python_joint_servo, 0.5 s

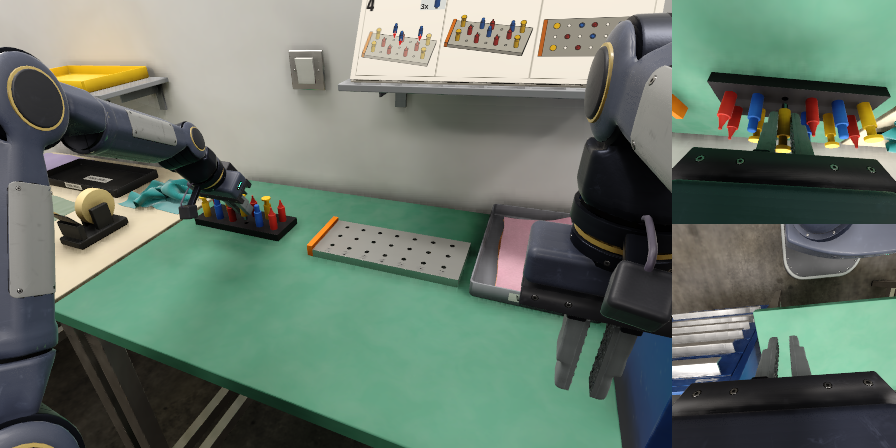R joints 14 -15 21 108 -14 88 7, 285 -253 172, 0 0 -100, 0 100 0, 13. L joints -8 29 -30 84 12 31 -28, 624 354 53, 57 0 -82, 0 100 0, 15. Torso joints 390. Base. Camera 4 -190 451, 77 40 -49, 43 -90 -7
right.servo_j([0.248, -0.267, 0.373, 1.890, -0.249, 1.539, 0.128])
right.gripper.move(0.013)
left.servo_j([-0.143, 0.515, -0.522, 1.469, 0.214, 0.536, -0.493])
left.gripper.move(0.015)
torso.move(0.390)
base.move(0.000, 0.000, 0.000)

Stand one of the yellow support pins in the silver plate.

left.servo_j([-0.178, 0.494, -0.545, 1.442, 0.188, 0.586, -0.459])
left.gripper.move(0.000)
